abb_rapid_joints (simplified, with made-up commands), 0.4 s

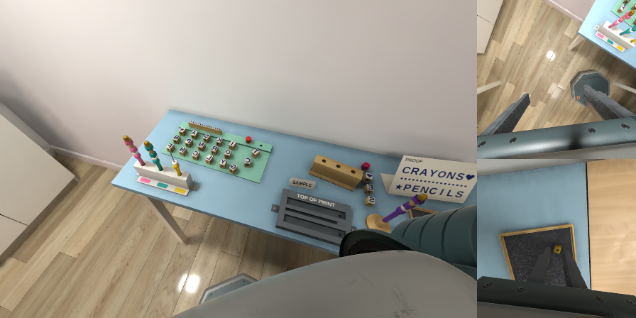R joints 101 139 -107 71 -95 78 -104, -123 -860 52, 0 0 -100, -61 79 0, 28. L joints 116 77 -86 117 -70 113 -135, 423 456 390, 0 0 -100, 0 -100 0, 128. Torso joints 842. Base. Camera 120 -26 651, 57 -21 -80, -35 -94 0
T_ROB_R: MoveAbsJ [101.2,139.1,-106.8,70.9,-95.1,78.1,-104.2], v10, fine, tool0;
T_ROB_R: g_MoveTo 28.3;
T_ROB_L: MoveAbsJ [115.7,77.0,-85.6,117.5,-70.1,113.0,-135.2], v10, fine, tool0;
T_ROB_L: g_MoveTo 128.0;
Set_torso [842.2];
Set_base [0.0,0.0,0.0];

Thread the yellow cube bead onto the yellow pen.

T_ROB_R: MoveAbsJ [103.0,139.0,-109.0,69.5,-95.8,76.7,-97.0], v40, fine, tool0;
Set_base [0.0,-0.1,0.0];
